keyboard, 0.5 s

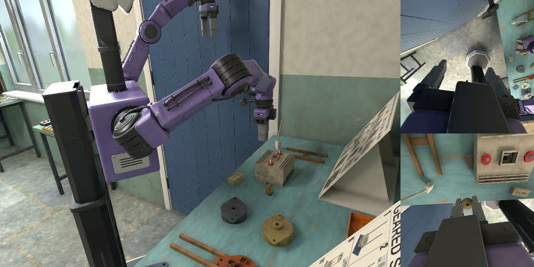R 218 431 988, 0 100 0, -47 0 -88, 24. L 39 40 1317, 0 100 0, 34 0 -94, 94. Base. Camera 543, -3 37 93, 100 8 0

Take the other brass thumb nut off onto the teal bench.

R> a3 f79 w5 e3 x24
